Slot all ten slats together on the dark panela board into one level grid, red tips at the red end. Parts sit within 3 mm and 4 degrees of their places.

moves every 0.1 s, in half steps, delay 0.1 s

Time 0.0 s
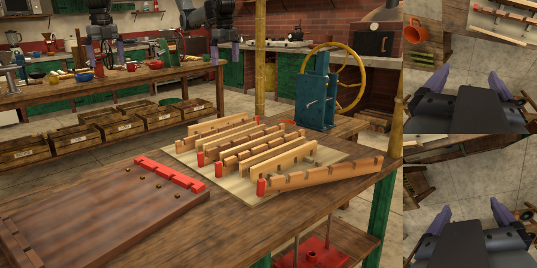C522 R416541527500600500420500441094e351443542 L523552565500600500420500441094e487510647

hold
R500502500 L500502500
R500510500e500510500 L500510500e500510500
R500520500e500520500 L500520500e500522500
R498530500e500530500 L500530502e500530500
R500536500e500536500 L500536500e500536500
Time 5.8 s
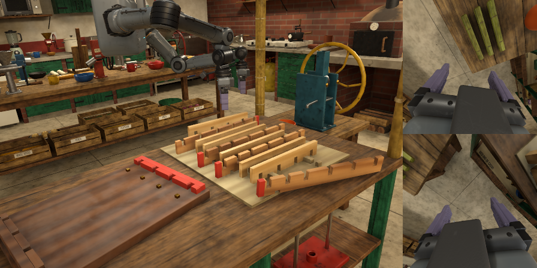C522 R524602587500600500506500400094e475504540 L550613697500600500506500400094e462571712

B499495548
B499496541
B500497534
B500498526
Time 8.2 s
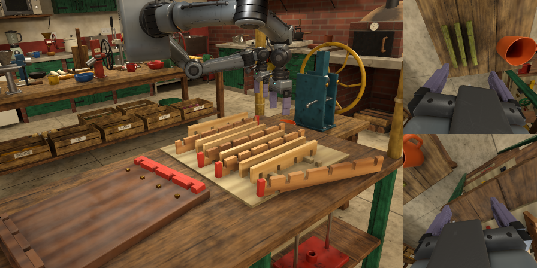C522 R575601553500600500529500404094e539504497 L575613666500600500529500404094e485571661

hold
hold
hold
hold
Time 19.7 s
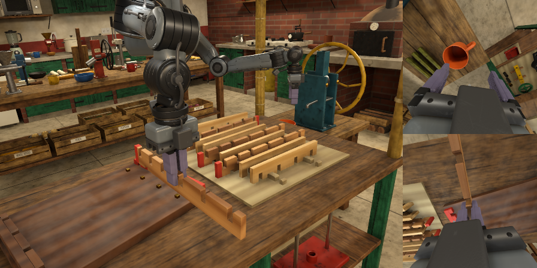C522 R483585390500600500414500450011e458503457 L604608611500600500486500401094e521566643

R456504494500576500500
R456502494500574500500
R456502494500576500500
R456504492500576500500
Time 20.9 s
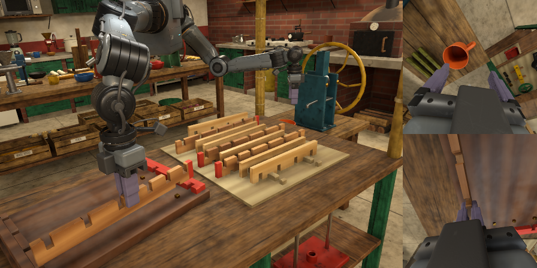C522 R460594387500600500428500569011e447506457 L604608611500600500486500401094e521566643

hold
R500500500
R500506500498502500500
R500510500
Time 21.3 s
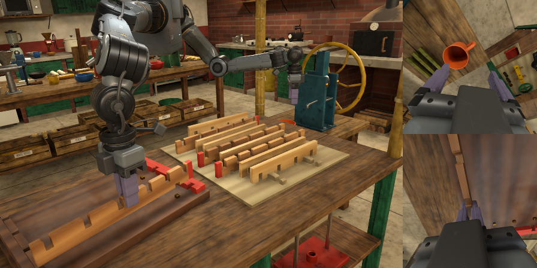C522 R460594387500600500428500569011e446506457 L604608611500600500486500401094e521566643

R500512500500500498500
R502512498502500498500
R500508496
R496506496
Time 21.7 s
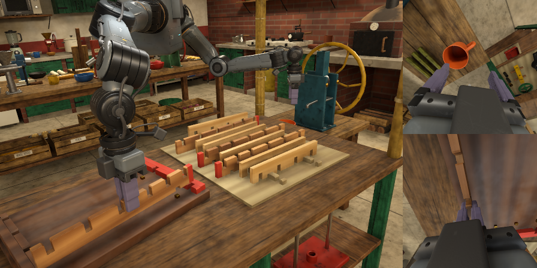C522 R460597386501600500428500570011e447507457 L604608611500600500486500401094e521566643

R496506496
R500510498498500502500
R500512500496500504500
R498514502496500504500
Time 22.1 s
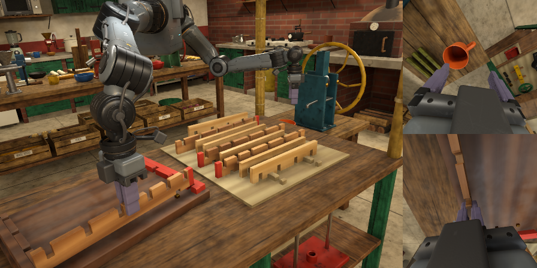C522 R460599386500600500428500570011e447507457 L604608611500600500486500401094e521566643

R500512500
R500510500498500500500
hold
hold
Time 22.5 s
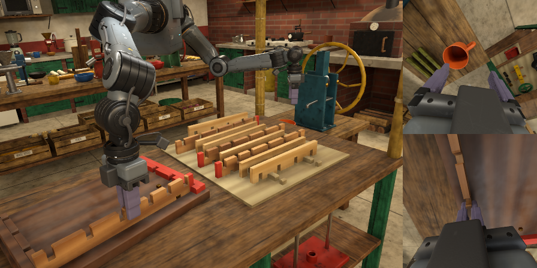C522 R460601386498600498428501570011e445507457 L604608611500600500486500401094e521566643

hold
hold
R502504500500500500517
hold
hold
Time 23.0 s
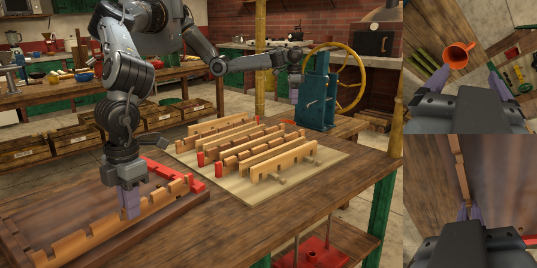C522 R460601386498600498428500570011e446507457 L604608611500600500486500401094e521566643

hold
hold
R500502502
hold
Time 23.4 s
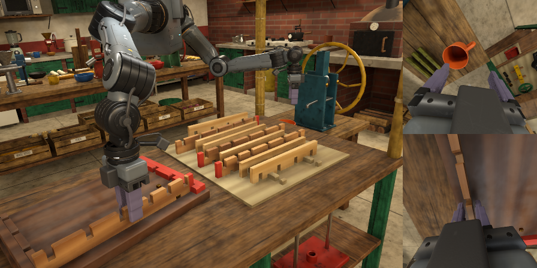C522 R460601386498600498428500570028e445507457 L604608611500600500486500401094e521567643

hold
hold
hold
R500496500 L500496500
R500482500e500482500 L500482500e500482500
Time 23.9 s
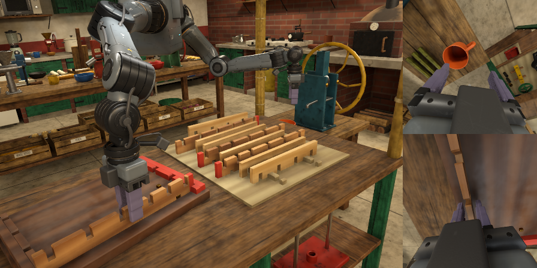C522 R460601386498600498428500570028e445507457 L604608611500600500486500401094e521566643

R500468500e502466500 L500468500e500466500
R502466498e502462500 L502464498e500462500
R502474500e502472500 L500476500e500472500
L500488500
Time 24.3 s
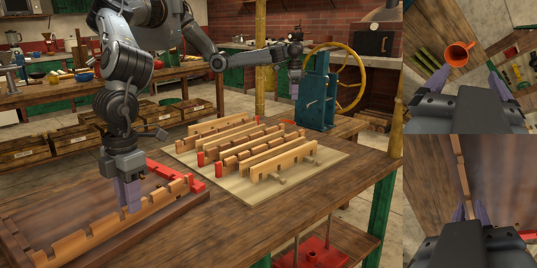C522 R460595386498600497428501570028e445500457 L604601611500600500486500401094e521559643

R498498500
hold
L500498500
hold
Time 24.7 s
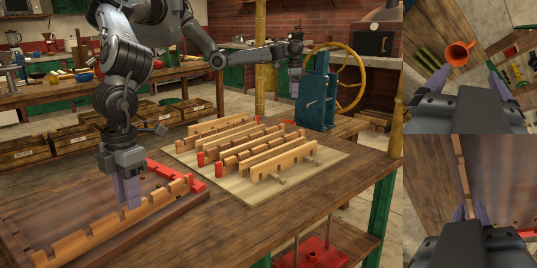C522 R460594386498600498428501570028e445499457 L604601611500600500486500401094e521559643

R502498504
R517488517502494500500
R533480531504484498500
R554482548504462498500
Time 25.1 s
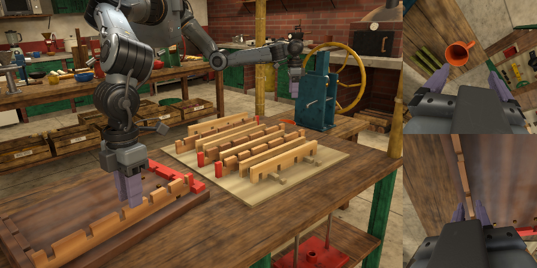C522 R463592389499600499426500567028e442498457 L604601611500600500486500401094e521559643

R567490561502440500500
R569496565502428500500
R567498563502424500500
R567500561500424500500 L500500500
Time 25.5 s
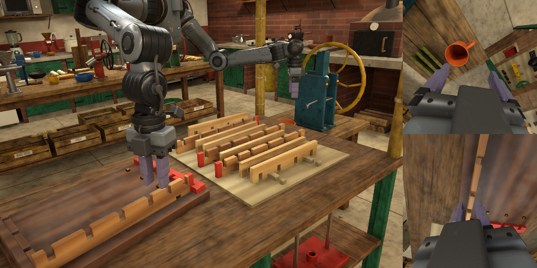C522 R477590402500600500404500526028e436496458 L604601611500600500486500401094e521559643

R567500563500424500500
R567500563502424500500
R569500563502426500500
R569500561502426500500
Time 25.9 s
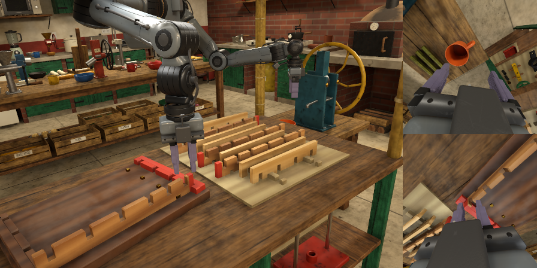C522 R492590416500600500405500468028e438495457 L604601611500600500486500401094e521559643

R567502561500424500500
R567502563500424500500
R567500563502424500500
R569500561502426500500
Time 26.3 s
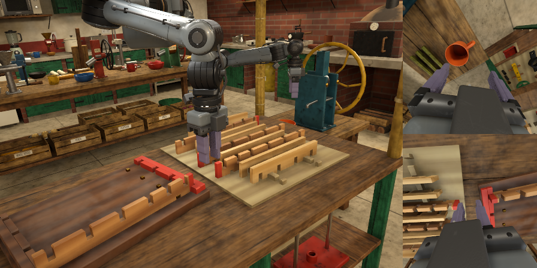C522 R507590430500600500439499421028e445497457 L604601611500600500486500401094e521559643

R567500561500424500500
R567500563500424500500
R567502563500426500500e554504500
R567502561500426500500e560502501
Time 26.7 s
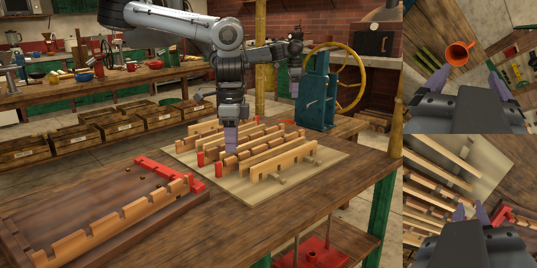C522 R522590444500600500493500400028e456498457 L604601611500600500486500401094e521559643

R569502561500424500500e562502505
R567508561500428500500
R565514561500436500500
R550524548500458500500
